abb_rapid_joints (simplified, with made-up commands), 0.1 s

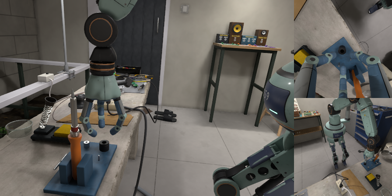R joints -15 54 87 -4 30 -100, 501 150 80, 0 1 -100, -48 88 1, 41, tips 0 -28 147, 24 14 146, -25 14 147. Torso joints 236. Base. Camera 307 618 336, 16 -94 -31, -98 -19 6
MoveAbsJ [-15.1,54.1,87.0,-4.3,29.7,-100.1], v10, fine, tool0;
g_MoveTo 40.6;
Set_thumb [0.0,-28.3,146.8];
Set_index [24.4,14.1,146.4];
Set_middle [-24.5,14.3,146.8];
Set_torso [235.8];
Set_base [0.0,0.0,0.0];

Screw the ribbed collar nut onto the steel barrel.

MoveAbsJ [-14.5,55.6,86.7,-4.6,28.4,-104.5], v150, fine, tool0;
g_MoveTo 40.9;
Set_thumb [0.0,-28.3,146.3];
Set_index [24.9,14.6,146.0];
Set_middle [-25.1,14.4,146.4];
